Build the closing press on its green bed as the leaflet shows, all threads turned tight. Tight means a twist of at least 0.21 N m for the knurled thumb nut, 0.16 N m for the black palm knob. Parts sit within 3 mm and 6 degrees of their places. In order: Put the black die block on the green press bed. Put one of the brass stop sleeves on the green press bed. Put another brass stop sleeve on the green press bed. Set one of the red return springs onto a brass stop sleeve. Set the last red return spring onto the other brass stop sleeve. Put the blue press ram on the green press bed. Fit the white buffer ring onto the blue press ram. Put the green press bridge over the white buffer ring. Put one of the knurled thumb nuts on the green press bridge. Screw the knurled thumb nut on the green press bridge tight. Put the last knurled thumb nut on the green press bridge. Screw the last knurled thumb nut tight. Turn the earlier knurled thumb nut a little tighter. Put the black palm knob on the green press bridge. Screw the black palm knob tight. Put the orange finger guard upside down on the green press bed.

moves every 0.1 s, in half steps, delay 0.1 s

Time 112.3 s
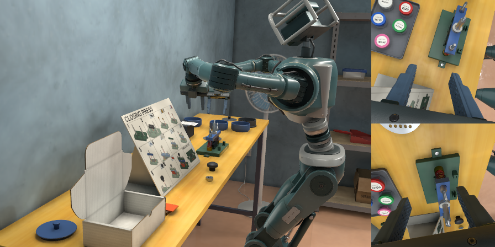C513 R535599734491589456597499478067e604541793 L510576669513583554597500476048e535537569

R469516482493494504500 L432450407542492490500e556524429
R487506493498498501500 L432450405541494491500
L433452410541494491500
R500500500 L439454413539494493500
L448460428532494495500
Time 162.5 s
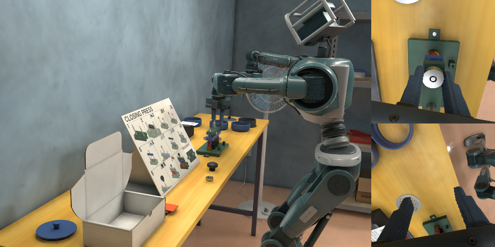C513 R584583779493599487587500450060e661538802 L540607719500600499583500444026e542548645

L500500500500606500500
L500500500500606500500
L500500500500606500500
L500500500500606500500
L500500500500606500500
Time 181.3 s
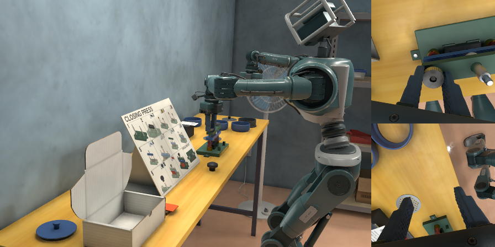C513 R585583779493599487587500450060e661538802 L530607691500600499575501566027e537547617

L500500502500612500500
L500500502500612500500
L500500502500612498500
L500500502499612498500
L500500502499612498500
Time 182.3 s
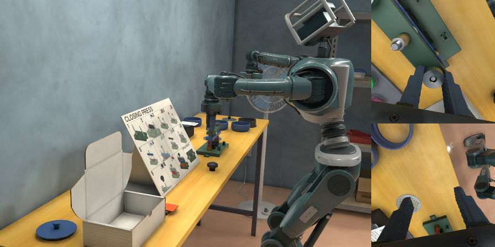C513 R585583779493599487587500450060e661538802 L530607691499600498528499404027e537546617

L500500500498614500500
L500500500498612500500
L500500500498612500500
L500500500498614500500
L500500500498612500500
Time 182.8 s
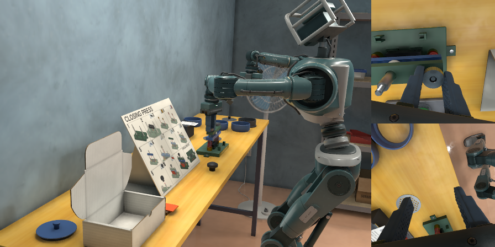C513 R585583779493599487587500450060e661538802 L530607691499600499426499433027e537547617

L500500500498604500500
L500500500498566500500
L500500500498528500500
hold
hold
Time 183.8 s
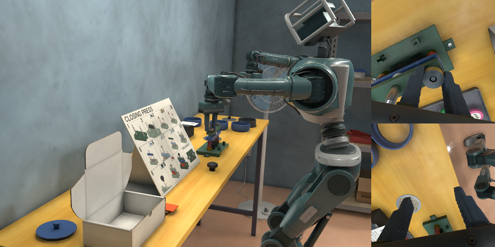C513 R584583779493599487587500450060e661538802 L530607691499600498427498432027e537546618

L500500500500388502500
L500500500501386502500
L500500500502386500500
L500500500502388500500
L500500500500388500500
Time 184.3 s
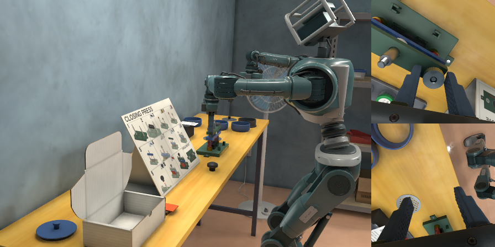C513 R585583779493599487587500450060e661538802 L530607691499600498509499400035e537546618

L500502500500388500500
L500502500500388500500e500498500
L500500500500390502500
L500498500501388502500
L500500500501386502500
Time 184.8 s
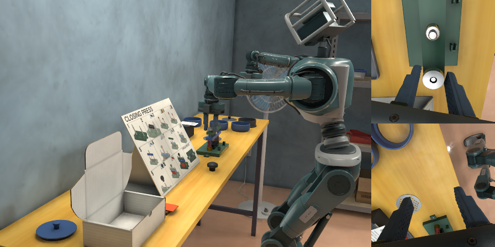C513 R585583779493599487587500450060e661538802 L530607691499600498593500463035e537547618

L500500500500388500500
L500500500500388500500
L500500500502388500500
L500500500501388502500e500498500
L500500500500388502500
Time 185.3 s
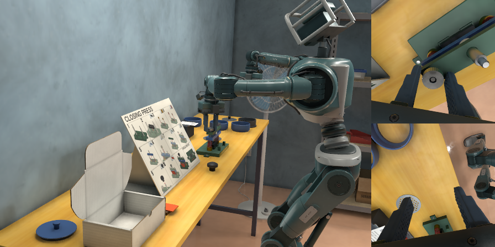C513 R585583779493599487587500450060e661538802 L530607691500600499586501551035e537547617

L502500500500388500500
L500502500500388500500
L498500500500388500500
L500500500500388502500e500496502
L500500500500388502500
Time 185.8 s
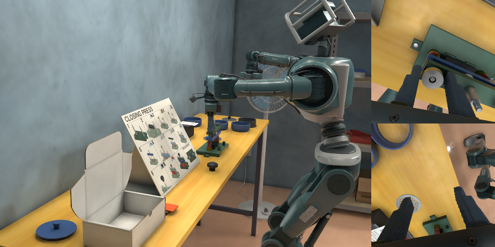C513 R585583779493599487587500450060e661538802 L530607691500600498503502600035e537548618

L500500500501388502500
L500498500502388500500
L500500500500388500500
L500500500500388500500
L500500500500396502500
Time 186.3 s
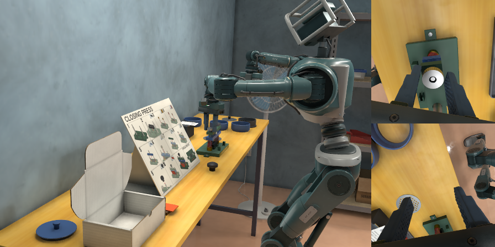C513 R585583779493599487587500450060e661538802 L530607691500600499412500547035e537548617

L500500500500434502500
L500500500500474500500
hold
hold
L500500500500522500465
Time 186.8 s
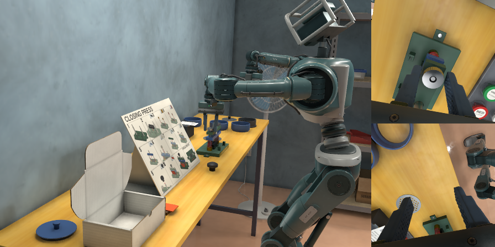C513 R585583779493599487587500450060e661538802 L530607691499600498402500519035e537548617

L500500500500548500500
L500500500500578500500
L500500500500600500500e500494502
L500500500500610498500
L500500500499612498500
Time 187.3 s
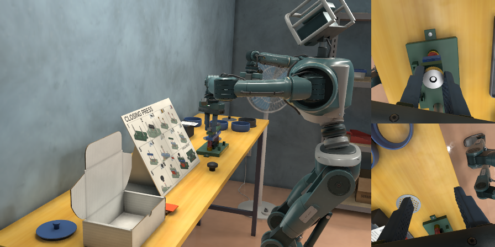C513 R585583779493599487587500450060e661538802 L530607691499600499430500572027e537548617

L500500500498612500500
L500500500498612500500
L500500500498612500500
L500500500498612500500
L500500502498612500500
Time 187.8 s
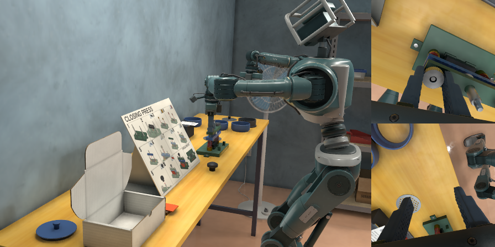C513 R585583779493599487587500450060e661538802 L530607691499600499524501597027e537548617

L500500502498612500500
L500500502498614500500
L500500502498612500500e500488502
L500500502498612500500
L500500502498612500500
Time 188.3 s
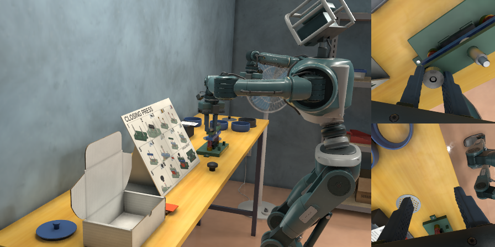C513 R585583779493599487587500450060e661539802 L530607691500600499595501532027e537547617

L500500502500612500500
L500500502500612498500
L500500502500614498500
L501500502499612498500
L501500502499612498500
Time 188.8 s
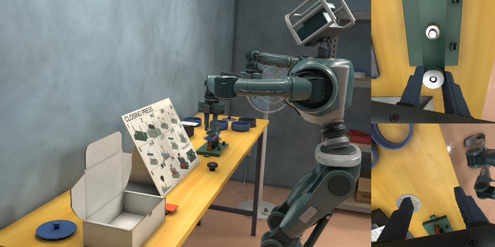C513 R585583779493599487587500450060e661539802 L530607691499600498578500437027e537546617

L501500502499612498500
L501500502499612498500
L502500500499612498500
L502500500499614498500
L502500500498614500500e500492500
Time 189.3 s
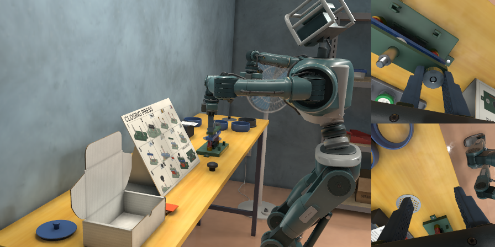C513 R584583779493599487587500450060e661539802 L530607691499600499488499401027e537547617

L502500500498612500500
L502500500498612500500
L500500500498612500500
L500500500498604500500
L500500500498568500500
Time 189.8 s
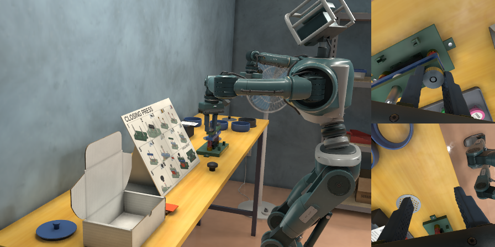C513 R585583779493599487587500450060e661538802 L530607691499600499407499464027e537546617

hold
hold
hold
L500500500500478500510
L500500500500452500508
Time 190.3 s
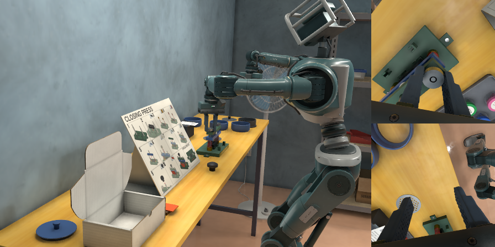C513 R585583779493599487587500450060e661538802 L530607691499600499403499475027e537546617

L500500500500422502500
L500500500500402502500
L500500500500392500500
L500500500500388500500
L500500500500388500500e500496500
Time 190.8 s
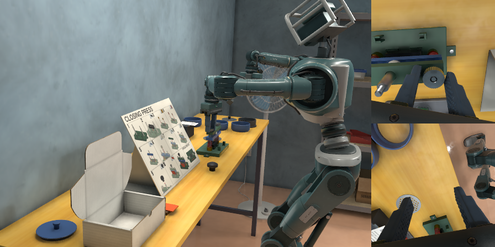C513 R585583779493599487587500450060e661538802 L530607691499600498450498413035e537547618

L500500500500388500500
L500500500502388500500
L500500500501388502500
L500500498500388502500
L500500500500388500500
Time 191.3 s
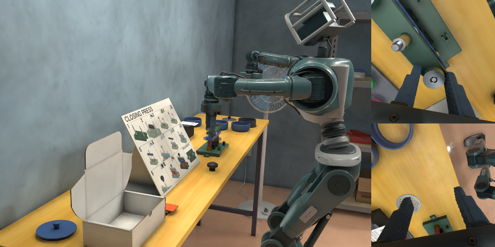C513 R584583779493599487587500450060e661538802 L530607691499600498547499412035e537546618

L500500500502388500500
L500500500502390500500
L500500500500388500500e500494502
L500500500500388500500
L500498500500388502500
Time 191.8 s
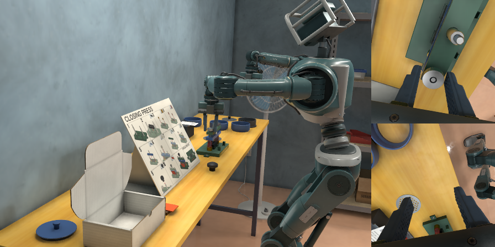C513 R585583779493599487587500450060e661538802 L530607691500600498600500492035e537547618

L500498500500396502500
L500500500500434500500
L500500500500474500500
L500500500
L500500500
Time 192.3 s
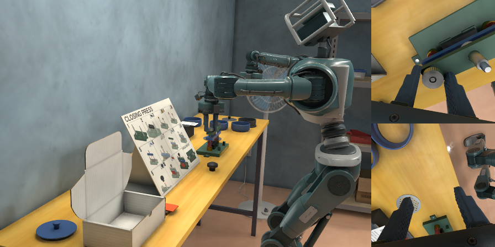C513 R584583779493599487587500450060e661539802 L530607691500600498587501550035e537547618

L500500500500504500465
L500500500500522500500
L500500500500548500500
L500500500500578500500
L500500500500600500500
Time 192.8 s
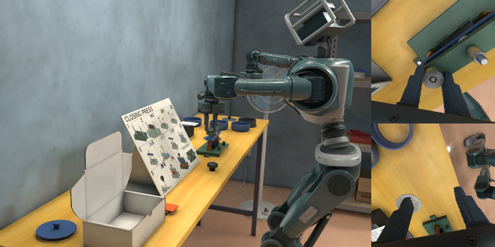C513 R584583779493599487587500450060e661539802 L530607691499600498598501520026e537547618

L500500500500612498500
L500500500499614498500
L500500500499614498500
L500500500499614498500
L500500500499614498500
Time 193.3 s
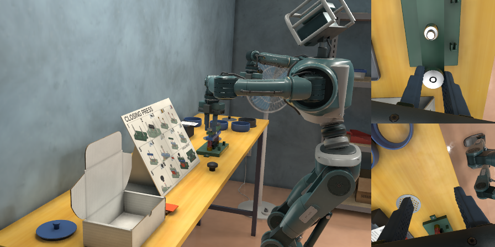C513 R585583779493599487587500450060e661539802 L530607691499600498576499435026e537547618

L500500500498614500500
L500500500498614500500
L500500500498614500500
L500500500499616498500e500490502
L500500502498608500500
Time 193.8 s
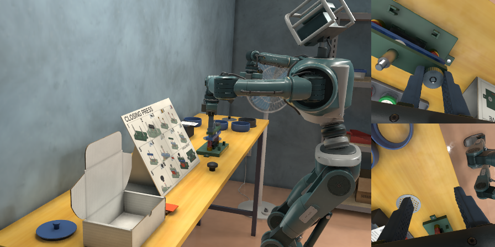C513 R585583779493599487587500450060e661539802 L530607691499600499484499401026e537547617

L500500502498570500500
hold
hold
hold
L500500502500502500514
hold
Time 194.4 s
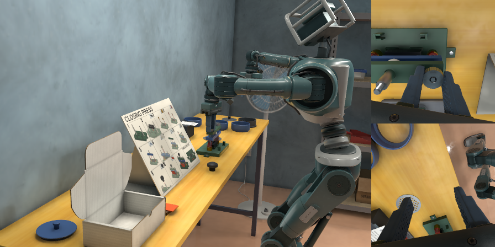C513 R585583779493599487587500450060e661538802 L530607691500600498446498416026e537546617

hold
hold
hold
hold
L500488500
L500468500
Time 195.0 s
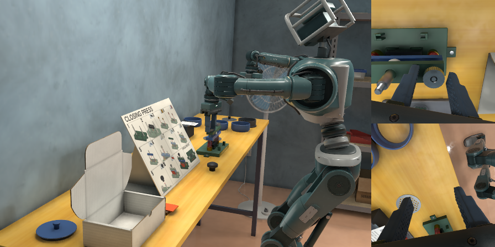C513 R585583779493599487587500450060e661538802 L530607691500600498446498416040e537546618

L501448504500488500500
L505440512500466500500
L510446525500440500500
L514468534500420500500
L515488539500410500500
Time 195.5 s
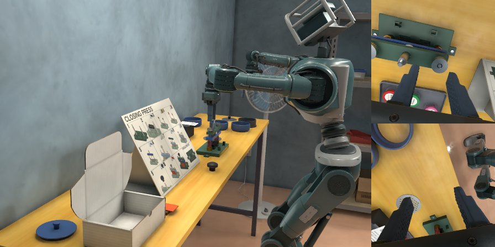C513 R585583779493599487587500450060e661538802 L532594696500600498481498402040e538539622

L515498539502406500500
L513500538502404500500
L513500538502402500500
L515500539500404500500
L515500539500404500500
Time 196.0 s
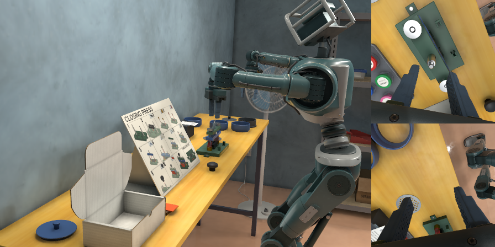C513 R585583779493599487587500450060e661538802 L535594705500600499555500417040e539539629

L515502539500404500500
L515502539500404502500
L513506538500404502500
L513510538500404500500
L513528532500418500500
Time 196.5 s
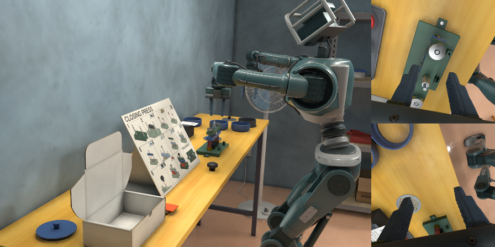C513 R585583779493599487587500450060e661538802 L539594715499600498599501488040e541538640

L509550523500442500500
L505560514500468500500
L501554504500486500500
L502536500
hold
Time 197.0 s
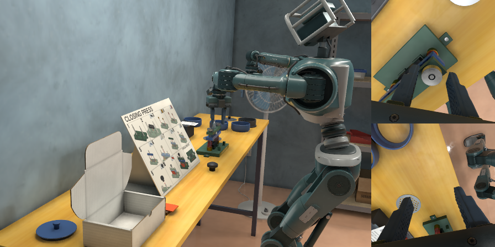C513 R584583779493599487587500450060e661538802 L541607719500600498597501525040e543545646

hold
hold
L500502500500500500460
hold
hold
hold
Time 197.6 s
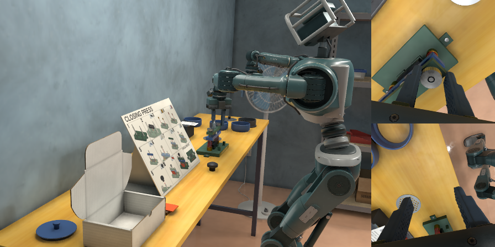C513 R585583779493599487587500450060e661538802 L540607719499600498597501525029e543545646

hold
hold
L504502501500510500500
L504502501500526500500
L504502501500550498500
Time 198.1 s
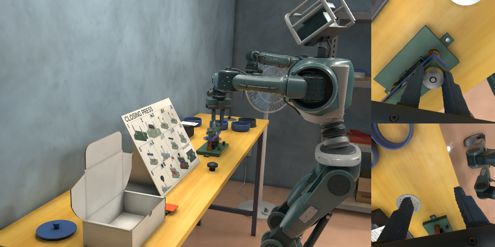C513 R584583779493599487587500450060e661538802 L540607719499600498598501518026e543545646

L504502501499576498500
L502502500499598498500
L504502501500610498500
L502502500500614500500
L502502499498616500500
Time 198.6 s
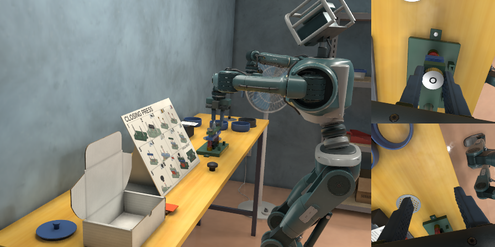C513 R585583779493599487587500450060e661538802 L540607719499600499586500449027e543545646

L502502499498604500500
L500502498499590498500
L500502500498564500500
L502502500498532500500
hold
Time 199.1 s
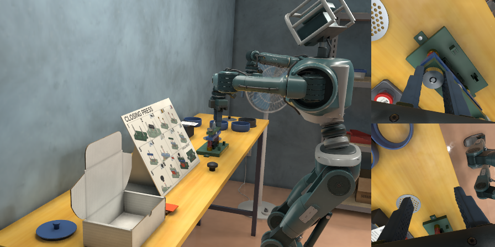C513 R584583779493599487587500450060e661538802 L540607719499600498529499404027e543545646

hold
L504502501500502498540
L504502501500502498540
L502502500500502500540
L500502502500500500532
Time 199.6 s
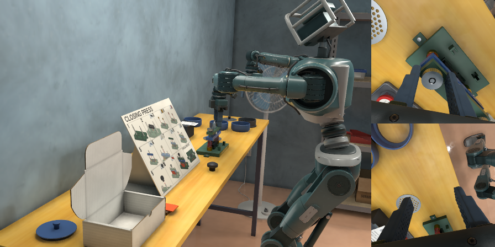C513 R585583779493599487587500450060e661538802 L541607719499600498527499404041e543545646

hold
hold
hold
hold
hold
hold
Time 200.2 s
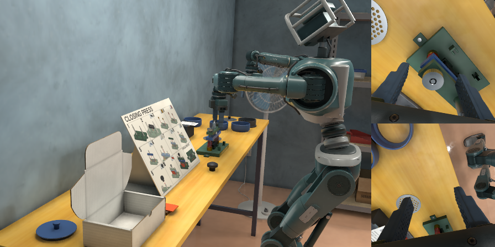C513 R585583779493599487587500450060e661538802 L541607719499600498527498404068e543546646

L500498498
L507480498
L518460492
L552450480e494464482
L582454460500494500500
L574474425500474500500
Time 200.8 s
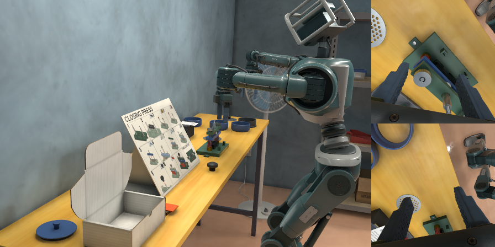C513 R584583779493599487587500450060e661538802 L550598715499600499529499404068e542539642

L542496393500450498500
L499518378500430498500
L470532377499422498500
L456540378499420498500
L451542379500420500500
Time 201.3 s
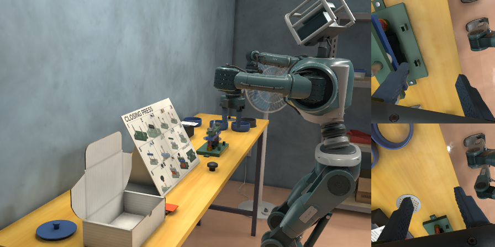C513 R585583779493599487587500450060e661538802 L552602689500600499572499431068e538539620

L451542381500422500500
L448542382500422500500e528514377
L447542380500422500500e540512386
L450542383500424500500e544514393
L451540387500426500500e549514407
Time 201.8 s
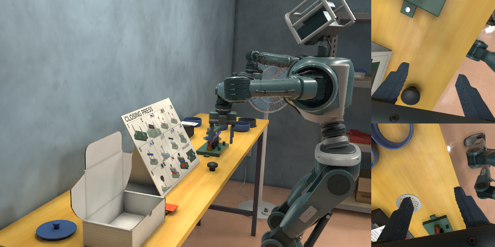C513 R585583779493599487587500450060e661538802 L540613657500600500600500495068e544544587

L453534396500432500500e551512418
L465528417498446500500
L476520445498464500500
L488508474500482502500
hold
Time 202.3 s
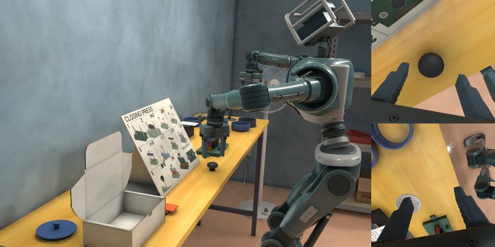C513 R584583779493599487587500450060e661538802 L531620636501600500591499542068e555547568

L500500500500500500500
hold
hold
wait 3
L501500502
hold
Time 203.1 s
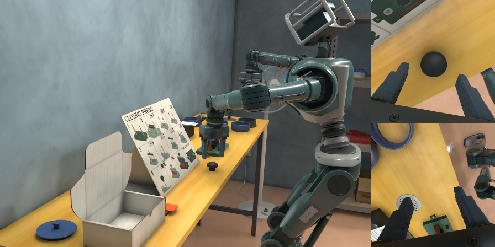C513 R585583779493599487587500450060e661538802 L531620635500600500590500543068e556547567

hold
hold
L500514502
L500528502
L500538502
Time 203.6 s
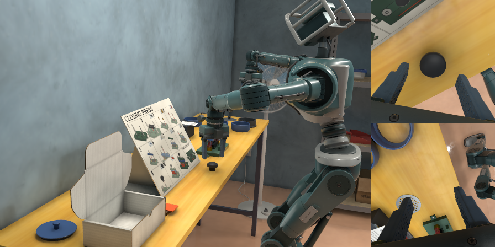C513 R585583779493599487587500450060e661538802 L531621636500600500590500543068e555548568

L500538500
L500536500
L500530500
L500518500
hold
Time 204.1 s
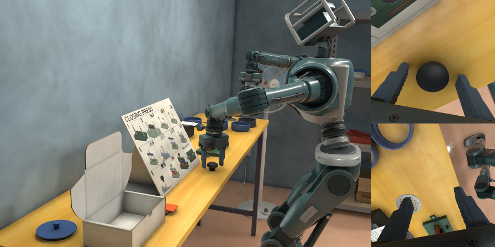C513 R585583779493599487587500450060e661538802 L531630636500600500590500543068e554551569

hold
hold
L500500500500500500494
hold
hold
L500500500500500500494
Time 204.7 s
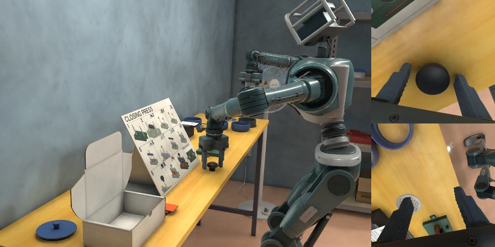C513 R585583779493599487587500450060e661538802 L531631636500600500590500543062e554552569

hold
L500500500500500500494
hold
L500500500500500500494
hold
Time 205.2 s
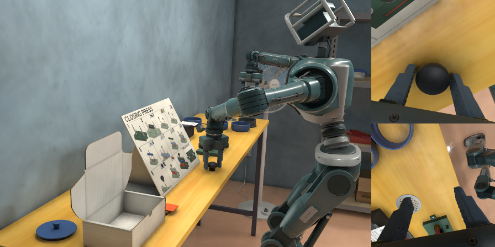C513 R585583779493599487587500450060e661538802 L531631636500600500590500543050e554552569

L500500500500500500494
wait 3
L500500500500500500494
hold
hold
L501488502500498500500
L501466506500494500500
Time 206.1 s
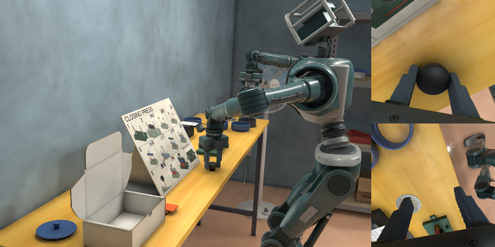C513 R585583779493599487587500450060e661538802 L531631636500600500590500543042e554552569

L503446530500476500500
L508438568500446500500e467476543
L511434597500422500500e451474575
L512430610500410500500e448476586
L513428614500406500500
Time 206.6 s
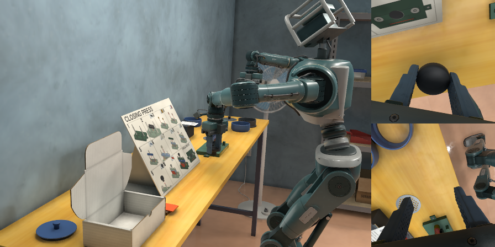C513 R585583779493599487587500450060e661539802 L532616651500600500564500577042e549547577

L513430614500404500500
L513432614500404500500
L514432612500406500500
L515430615502404500500
L513432614500404500500
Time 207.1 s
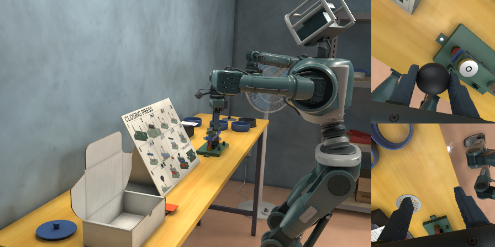C513 R585583779493599487587500450060e661539802 L535598681499600499485501599042e539540604

L514440612500406500500
L513452608500410500500
L512478587500426500500
L505510555502452500500
L503526523502478500500
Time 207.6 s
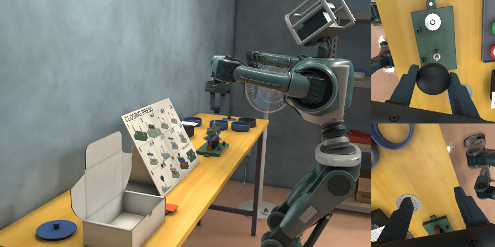C513 R585583779493599487587500450060e661539802 L538587707500600498421501561042e540533632

L501518506502492500500
L500504502500498500500
hold
hold
L489502485
